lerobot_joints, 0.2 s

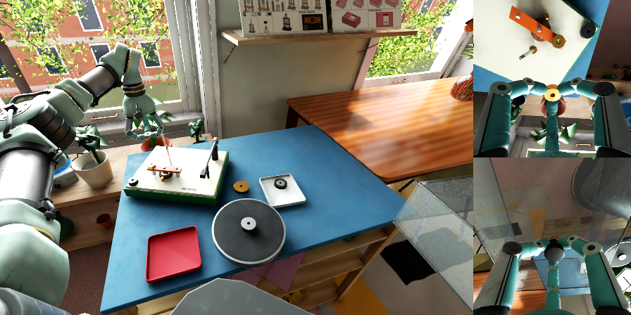R joints 126 60 -94 107 -119 142 87, 398 -333 302, 0 0 -100, 0 100 0, 15, tips 0 -13 144, 14 10 144, -13 10 145. L joints 95 58 -81 57 -141 129 117, 530 550 155, -1 -1 -100, -97 25 0, 20, tips 0 18 132, 16 -9 132, -15 -9 132. Torso joints 252. Base. Head 24 38. Camera 105 35 535, 72 32 -62, 41 -91 0
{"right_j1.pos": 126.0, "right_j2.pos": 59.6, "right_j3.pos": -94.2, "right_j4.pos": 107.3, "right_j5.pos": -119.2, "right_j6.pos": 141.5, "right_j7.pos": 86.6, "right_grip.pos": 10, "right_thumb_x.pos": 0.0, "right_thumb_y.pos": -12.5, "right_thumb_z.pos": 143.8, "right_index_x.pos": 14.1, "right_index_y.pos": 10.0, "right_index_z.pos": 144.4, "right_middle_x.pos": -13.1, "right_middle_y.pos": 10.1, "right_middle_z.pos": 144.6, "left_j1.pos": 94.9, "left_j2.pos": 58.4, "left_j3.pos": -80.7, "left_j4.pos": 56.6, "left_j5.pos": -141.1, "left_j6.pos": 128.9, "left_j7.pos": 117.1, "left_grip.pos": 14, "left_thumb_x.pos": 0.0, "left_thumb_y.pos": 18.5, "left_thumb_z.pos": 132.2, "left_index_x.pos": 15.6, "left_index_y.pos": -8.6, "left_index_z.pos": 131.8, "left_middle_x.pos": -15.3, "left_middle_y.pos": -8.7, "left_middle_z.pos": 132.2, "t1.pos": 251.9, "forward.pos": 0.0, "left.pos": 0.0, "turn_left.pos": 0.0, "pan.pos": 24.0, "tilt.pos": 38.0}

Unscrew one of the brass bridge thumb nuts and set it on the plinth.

{"right_j1.pos": 126.3, "right_j2.pos": 59.5, "right_j3.pos": -94.3, "right_j4.pos": 107.1, "right_j5.pos": -119.2, "right_j6.pos": 141.8, "right_j7.pos": 86.3, "right_grip.pos": 29, "right_thumb_x.pos": 3.0, "right_thumb_y.pos": 15.5, "right_thumb_z.pos": 123.8, "right_index_x.pos": -32.7, "right_index_y.pos": -14.3, "right_index_z.pos": 81.4, "right_middle_x.pos": 32.6, "right_middle_y.pos": -12.5, "right_middle_z.pos": 92.6, "left_j1.pos": 85.8, "left_j2.pos": 57.6, "left_j3.pos": -76.5, "left_j4.pos": 50.8, "left_j5.pos": -138.0, "left_j6.pos": 118.4, "left_j7.pos": 117.9, "left_grip.pos": 4, "left_thumb_x.pos": 0.0, "left_thumb_y.pos": 10.9, "left_thumb_z.pos": 128.3, "left_index_x.pos": 7.1, "left_index_y.pos": -2.8, "left_index_z.pos": 125.5, "left_middle_x.pos": -5.9, "left_middle_y.pos": -1.9, "left_middle_z.pos": 125.9, "t1.pos": 252.0, "forward.pos": 0.0, "left.pos": 0.0, "turn_left.pos": 0.0, "pan.pos": 23.9, "tilt.pos": 38.0}
